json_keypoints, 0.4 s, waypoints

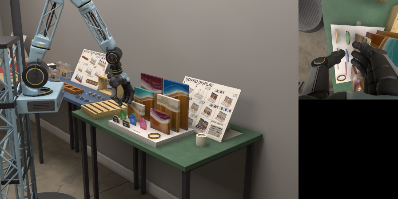R 525 57 162, 16 11 -98, 81 55 20, 18, tips 0 -21 176, 30 20 178, 0 20 178, -30 20 178. Base. Camera 459 -2060 812, 10 95 -29, 99 -10 0
{"arm": {"points": [505.4, 43.9, 279.3, 509.5, 46.8, 158.0, 540.0, 67.8, 165.4], "thumb": [0.0, -21.2, 175.6], "index": [30.3, 19.7, 178.1], "middle": [0.0, 19.8, 177.8], "ring": [-30.3, 20.0, 177.8]}, "base": [0.0, 0.0, 0.000]}

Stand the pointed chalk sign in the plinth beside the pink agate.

{"arm": {"points": [508.5, 211.9, 296.1, 511.2, 213.9, 174.7, 541.8, 234.8, 181.6], "thumb": [0.0, -21.7, 175.4], "index": [30.3, 19.8, 178.1], "middle": [0.0, 20.0, 177.9], "ring": [-30.3, 19.9, 177.9]}}
